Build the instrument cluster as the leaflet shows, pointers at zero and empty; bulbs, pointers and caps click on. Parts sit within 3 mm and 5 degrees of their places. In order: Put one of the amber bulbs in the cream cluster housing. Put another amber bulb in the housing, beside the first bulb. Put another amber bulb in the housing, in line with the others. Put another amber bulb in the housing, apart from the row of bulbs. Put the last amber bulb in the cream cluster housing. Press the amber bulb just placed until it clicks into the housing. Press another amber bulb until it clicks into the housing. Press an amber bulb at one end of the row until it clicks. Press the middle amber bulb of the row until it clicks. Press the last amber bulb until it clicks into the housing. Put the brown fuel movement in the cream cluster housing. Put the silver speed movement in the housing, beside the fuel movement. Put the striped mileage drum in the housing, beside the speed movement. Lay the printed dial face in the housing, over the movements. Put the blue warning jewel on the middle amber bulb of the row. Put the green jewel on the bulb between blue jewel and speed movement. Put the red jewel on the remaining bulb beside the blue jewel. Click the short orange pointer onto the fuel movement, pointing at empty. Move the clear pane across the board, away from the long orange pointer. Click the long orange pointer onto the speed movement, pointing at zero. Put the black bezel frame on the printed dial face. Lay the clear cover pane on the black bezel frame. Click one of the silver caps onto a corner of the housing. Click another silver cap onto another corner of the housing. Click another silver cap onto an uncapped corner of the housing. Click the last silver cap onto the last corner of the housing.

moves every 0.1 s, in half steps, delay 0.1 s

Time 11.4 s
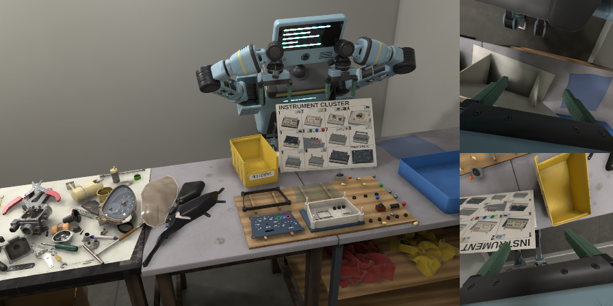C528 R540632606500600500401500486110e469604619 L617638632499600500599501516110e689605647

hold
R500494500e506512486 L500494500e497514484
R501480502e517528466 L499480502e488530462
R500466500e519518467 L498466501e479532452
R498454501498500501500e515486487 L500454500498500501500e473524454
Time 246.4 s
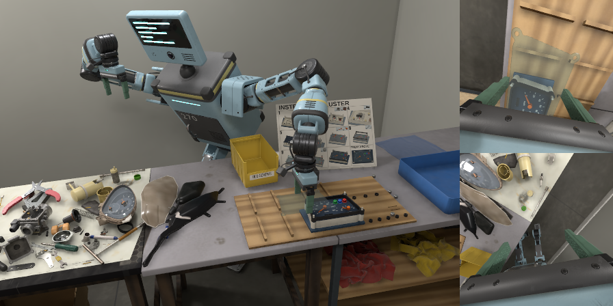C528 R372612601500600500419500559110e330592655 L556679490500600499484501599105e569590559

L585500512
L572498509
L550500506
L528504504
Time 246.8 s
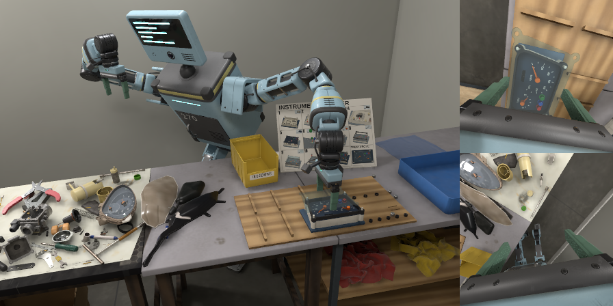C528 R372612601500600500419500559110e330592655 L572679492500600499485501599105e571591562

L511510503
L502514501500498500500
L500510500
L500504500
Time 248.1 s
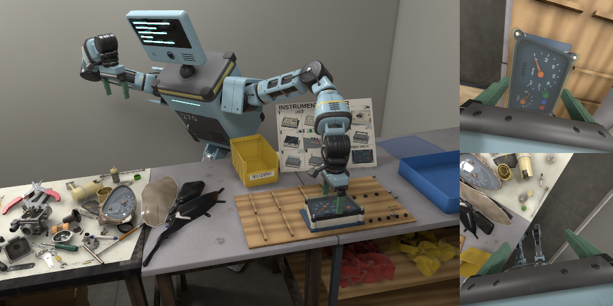C528 R372612601500600500419500559110e330592655 L576684492501600499484501599105e572594561

L500508500
L500508500
hold
hold
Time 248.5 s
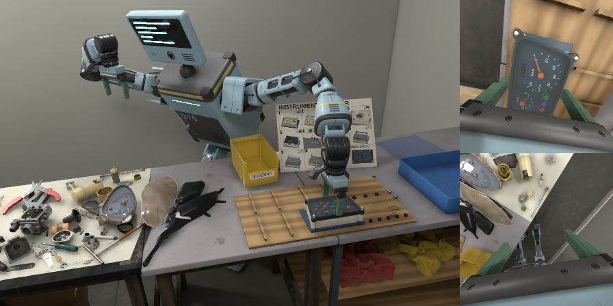C528 R372612601500600500419500559110e330592655 L576685492501600499484501599105e572595560

hold
L500500500500500500510
hold
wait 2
L500494500
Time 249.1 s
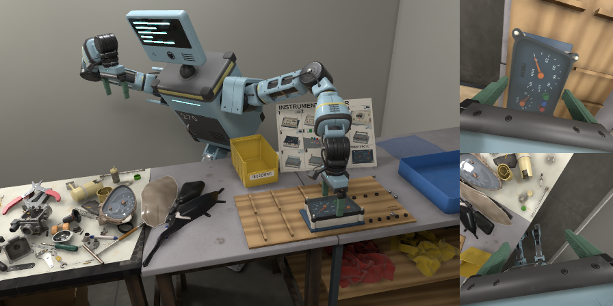C528 R372612601500600500419500559110e330592655 L576685492501600499484501599110e572595560

L500484500
L509478503499500498500
L524478511501500496500
L546484519502500493500
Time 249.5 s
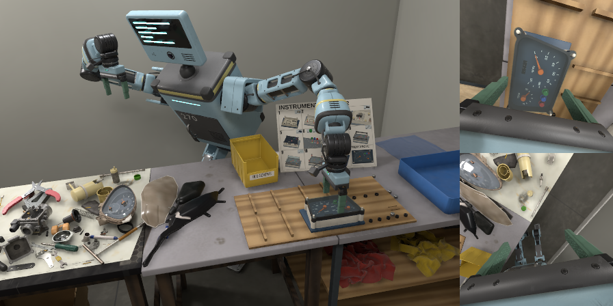C528 R372612601500600500419500559110e330592655 L577682493502600499484501599110e572593561

L569494527501500491500
L586500534501500489500
L595500538503500489500
L600498538502500487500
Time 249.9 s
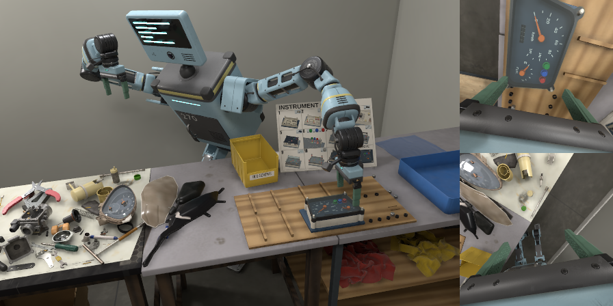C528 R372612601500600500419500559110e330592655 L593680499509600501484501599110e573590565

L598498539502498487500
L598500541502498487500
L598502539502500487500
L600500538502500487500
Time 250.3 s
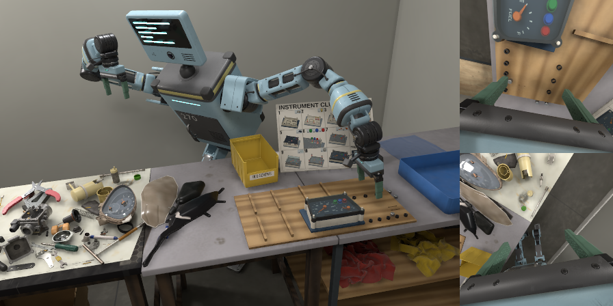C528 R372612601500600500419500559110e330592655 L615680508518598502484501599110e575591568

L600500538502500487500
L593508538502500487500
L582522535502500487500
L565538526501500489500
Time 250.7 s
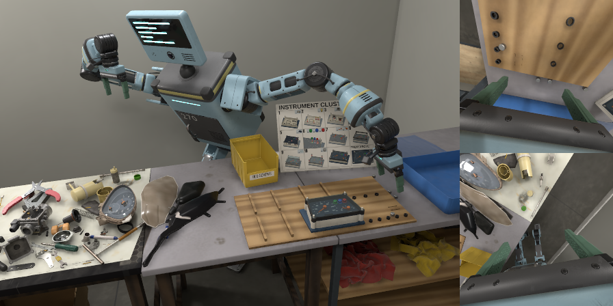C528 R372612601500600500419500559110e330592655 L639682518528596504484501599110e578598569

L543558516500500494500
L523558508
L509542501501500498500
L500524500
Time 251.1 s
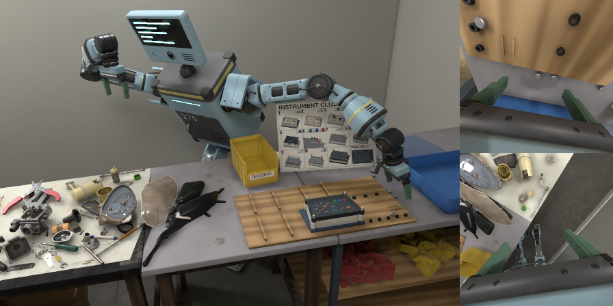C528 R372612601500600500419500559110e330592655 L645693520531595504484501599110e579605567

hold
hold
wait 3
L500500500500500500460
L500502500500500500460
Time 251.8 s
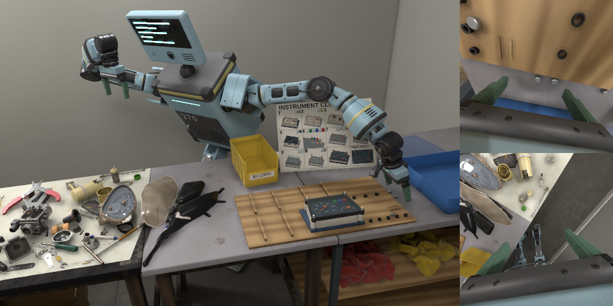C528 R372612601500600500419500559110e330592655 L645695520531595505484501599110e579607565

L500504500500500500460
L500504500500500500460
L500502500500500500460
L500502500500500500460
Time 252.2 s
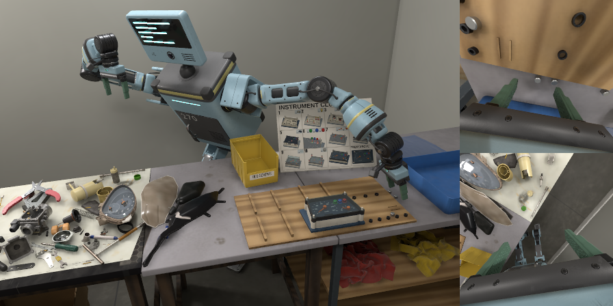C528 R372612601500600500419500559110e330592655 L645695520531595505484500599059e579607565

L500502500500500500472
L500504500
L500508500
L500514500
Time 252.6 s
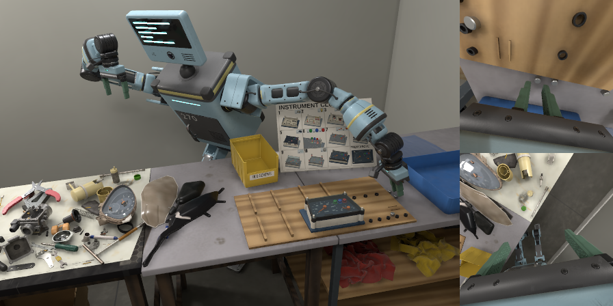C528 R372612601500600500419500559110e330592655 L645696520531595505484500599023e579608565

L500516500
L500514500
L500510500
L500506500
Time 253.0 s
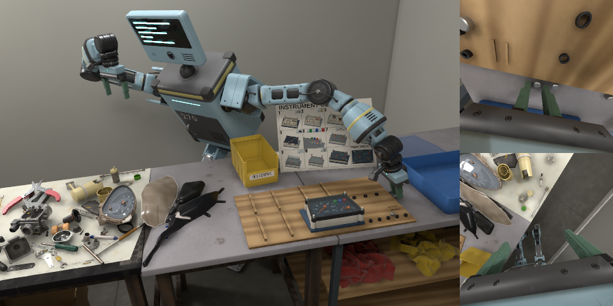C528 R372612601500600500419500559110e330592655 L645699520531595505484500599023e579609564

hold
hold
L500500500500500500477
hold
